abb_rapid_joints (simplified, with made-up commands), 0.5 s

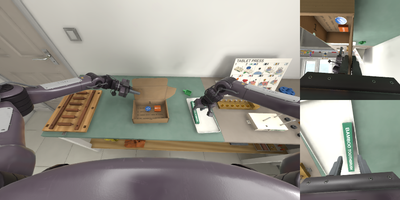R joints 80 64 -104 96 -60 -12 123, 491 -342 73, 17 -1 -99, 4 100 0, 40. L joints 81 45 -108 79 -18 45 51, 563 79 173, 2 -88 -47, 100 -1 6, 8. Torso joints 812. Base. Head 0 54. Camera 128 -1 692, 58 0 -81, 0 -100 0
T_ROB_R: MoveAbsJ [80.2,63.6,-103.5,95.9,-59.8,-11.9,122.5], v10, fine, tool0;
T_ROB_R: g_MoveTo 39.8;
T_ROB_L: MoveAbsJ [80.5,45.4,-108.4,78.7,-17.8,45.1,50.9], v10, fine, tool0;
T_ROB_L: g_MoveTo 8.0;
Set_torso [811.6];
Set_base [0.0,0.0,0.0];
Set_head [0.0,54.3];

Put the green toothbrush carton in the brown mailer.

T_ROB_R: MoveAbsJ [77.7,59.6,-104.6,89.1,-56.2,-10.9,120.7], v80, fine, tool0;
T_ROB_R: g_MoveTo 36.9;
T_ROB_L: MoveAbsJ [80.5,45.2,-108.6,78.7,-17.9,44.7,50.7], v10, fine, tool0;
T_ROB_L: g_MoveTo 0.4;
Set_base [-0.1,-0.1,0.0];
